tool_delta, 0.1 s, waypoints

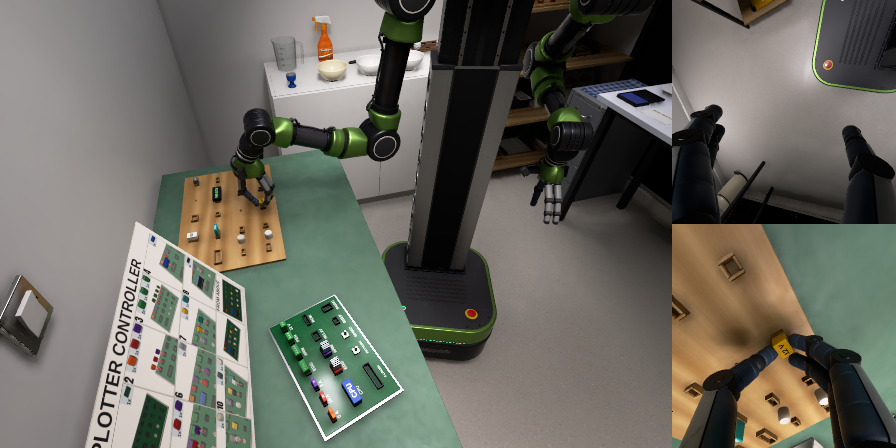R -252 708 852, 14 99 -9, 97 -16 -19, 11, tips 0 -15 146, 12 13 148, -12 12 146. L 568 762 834, -5 93 -36, 13 37 92, 126, tips 0 75 145, 12 -74 147, -12 -74 147. Base. Camera 1594, -3 69 72, 100 4 0

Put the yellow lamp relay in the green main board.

R500500501499500499499t500499500i500499499m500496500 L500500500 B500500500
